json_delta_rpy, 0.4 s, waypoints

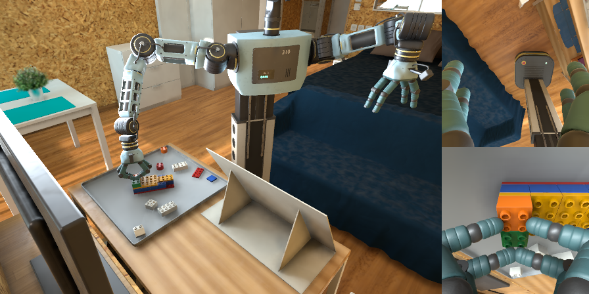R 233 -604 51, 27 0 -96, -3 100 -1, 20, tips 19 -19 108, 19 18 108, -19 5 107, -19 -5 107. L 508 217 392, 0 0 -100, 0 -100 0, 112, tips 19 66 131, 19 -66 131, -19 -66 131, -19 66 131. Base. Camera 1164 -471 733, -83 19 -52, 23 97 -2

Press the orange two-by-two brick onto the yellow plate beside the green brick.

{"right": {"position": {"x": -0.7, "y": -0.5, "z": 1.5}, "rotation": {"roll": 0.3, "pitch": -0.5, "yaw": 0.1}, "grip": 0.26, "thumb": {"thumb_x": 0.0, "thumb_y": -5.1, "thumb_z": 0.5}, "index": {"index_x": 0.0, "index_y": 5.2, "index_z": 0.6}, "middle": {"middle_x": 0.0, "middle_y": 6.0, "middle_z": 0.3}, "ring": {"ring_x": 0.0, "ring_y": -6.1, "ring_z": 0.4}}, "left": {"position": {"x": 0.8, "y": -3.1, "z": 0.5}, "rotation": {"roll": 0.1, "pitch": 0.0, "yaw": 0.0}}}
